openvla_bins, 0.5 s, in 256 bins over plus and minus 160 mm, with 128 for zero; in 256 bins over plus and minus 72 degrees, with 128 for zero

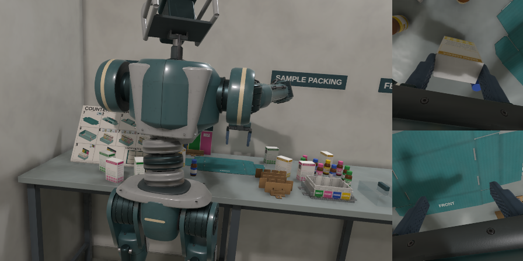R 218 66 1425, -8 97 21, 99 9 -6, 98. L -87 88 1288, -6 98 20, 89 -4 45, 66. Base. Camera 482, 7 -97 -21

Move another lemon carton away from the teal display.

128 128 128 128 128 128 228 83 59 105 128 128 128 151 128 128 128
